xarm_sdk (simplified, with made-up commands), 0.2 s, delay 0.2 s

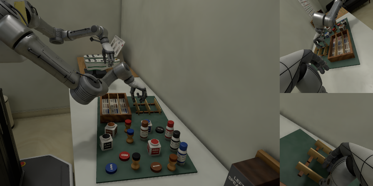R 697 -48 76, 0 0 -100, 99 -16 0, 26, tips 15 30 134, 25 72 135, 7 71 135, -11 43 71. L 573 310 211, 0 0 -100, -34 94 0, 60, tips 12 -13 134, 26 -89 136, 7 -89 135, -11 -44 71. Base. Camera 310 -1050 636, 33 84 -43, 94 -34 7
right.set_servo_cartesian([697.3, -47.7, 76.4, -179.9, 0.2, 81.0])
right.set_gripper_position(209)
right.move_thumb(15.1, 29.7, 134.4)
right.move_index(25.4, 71.8, 135.1)
right.move_middle(7.1, 71.2, 135.2)
right.move_ring(-10.8, 43.3, 71.2)
left.set_servo_cartesian([573.2, 310.2, 211.0, 179.9, -0.2, -160.1])
left.set_gripper_position(490)
left.move_thumb(12.4, -13.0, 133.7)
left.move_index(25.6, -89.1, 135.6)
left.move_middle(6.9, -88.6, 135.1)
left.move_ring(-11.1, -43.9, 71.5)
base.move(0.0, 0.0, 0.0)

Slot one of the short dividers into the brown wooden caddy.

right.set_servo_cartesian([697.6, -48.2, 73.4, -180.2, 0.1, 81.0])
right.set_gripper_position(170)
right.move_thumb(15.6, 33.7, 134.4)
right.move_index(25.4, 69.3, 135.1)
right.move_middle(7.1, 67.7, 135.2)
right.move_ring(-10.9, 43.2, 71.3)
left.set_servo_cartesian([573.1, 310.2, 211.0, 179.9, -0.2, -160.1])
left.move_thumb(12.7, -12.9, 133.7)
left.move_index(25.5, -89.4, 135.3)
left.move_middle(6.6, -88.9, 134.8)
left.move_ring(-11.1, -43.9, 71.6)
base.move(0.0, 0.1, 0.0)
